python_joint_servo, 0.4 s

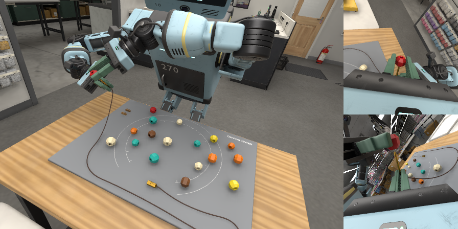R joints 86 65 -64 120 -17 22 -50, 492 -119 159, 28 96 1, 74 -21 -64, 4. L joints 146 13 -99 104 65 -47 82, 539 -128 221, 56 -57 -60, -55 -80 25, 26. Torso joints 326. Base. Camera 961 307 475, -78 -29 -56, -42 90 11
right.servo_j([1.497, 1.127, -1.116, 2.088, -0.295, 0.387, -0.871])
right.gripper.move(0.004)
left.servo_j([2.550, 0.221, -1.727, 1.812, 1.132, -0.825, 1.431])
left.gripper.move(0.026)
torso.move(0.326)
base.move(0.000, 0.000, 0.000)

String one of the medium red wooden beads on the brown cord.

right.gripper.move(0.000)
left.servo_j([2.544, 0.222, -1.729, 1.829, 1.111, -0.832, 1.452])
left.gripper.move(0.001)
base.move(0.000, 0.000, -0.001)
